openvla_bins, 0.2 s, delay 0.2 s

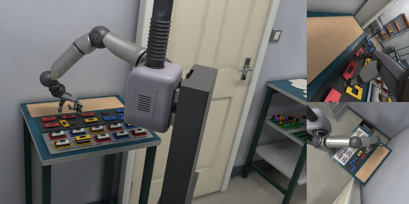R -389 47 1553, -13 90 41, 88 -9 47, 73, tips 13 -4 104, 20 82 106, 5 82 105, -8 33 56. Base. Camera 1626, 13 -90 -41

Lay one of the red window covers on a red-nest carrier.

129 128 128 128 128 128 231 128 128 128 128 128 128 128 128 128 128 128 128 128 128 128
